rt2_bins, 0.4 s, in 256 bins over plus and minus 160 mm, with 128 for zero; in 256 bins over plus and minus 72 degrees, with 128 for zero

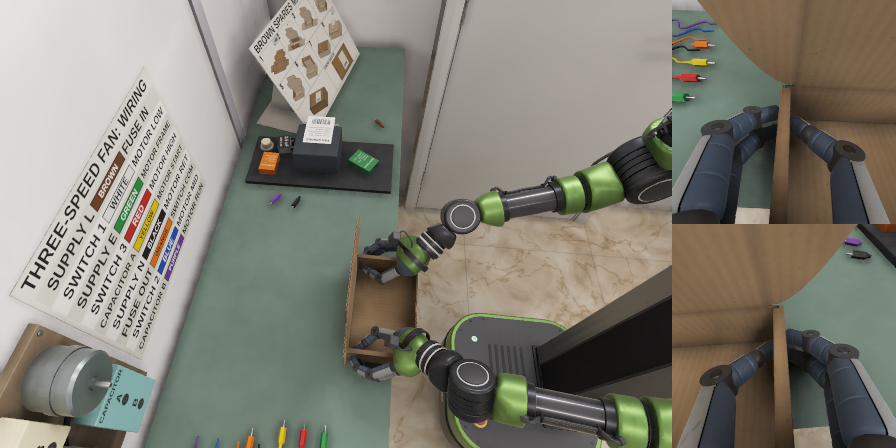R 562 -95 886, 82 -4 -58, -2 -100 4, 4, tips 0 -13 144, 12 9 146, -12 8 146. L 564 118 892, 84 3 -54, -1 -100 -7, 5, tips 0 12 144, 12 -12 144, -12 -9 146. Base. Camera 559 306 1706, 9 -52 -85, -99 -12 -4

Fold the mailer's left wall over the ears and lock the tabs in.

0 127 128 129 128 128 128 255 128 127 129 128 129 128 128 129 129 127 127 116 128 129 128 255 128 129 128 128 127 128 128 127 129 128 128 128
